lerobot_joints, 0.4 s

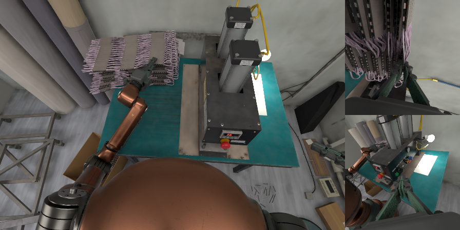R joints -26 45 66 116 -65 90 -47, 305 -477 1082, 66 56 -50, 64 -77 0, 0. L joints 24 20 -20 104 2 -31 -66, 768 150 965, 94 -34 -9, 8 -3 100, 7. Torso joints 357. Camera 109 4 1637, 46 3 -89, 7 -100 0
{"right_j1.pos": -26.2, "right_j2.pos": 45.3, "right_j3.pos": 65.9, "right_j4.pos": 115.8, "right_j5.pos": -64.5, "right_j6.pos": 90.5, "right_j7.pos": -46.7, "right_grip.pos": 0, "left_j1.pos": 24.2, "left_j2.pos": 19.8, "left_j3.pos": -20.0, "left_j4.pos": 104.1, "left_j5.pos": 1.7, "left_j6.pos": -30.7, "left_j7.pos": -66.4, "left_grip.pos": 5, "t1.pos": 356.8}

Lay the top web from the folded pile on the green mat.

{"right_j1.pos": -26.2, "right_j2.pos": 45.3, "right_j3.pos": 66.0, "right_j4.pos": 115.9, "right_j5.pos": -64.5, "right_j6.pos": 90.5, "right_j7.pos": -46.6, "right_grip.pos": 0, "left_j1.pos": 25.1, "left_j2.pos": 22.5, "left_j3.pos": -19.8, "left_j4.pos": 106.0, "left_j5.pos": 3.9, "left_j6.pos": -32.8, "left_j7.pos": -65.8, "left_grip.pos": 1, "t1.pos": 356.6}
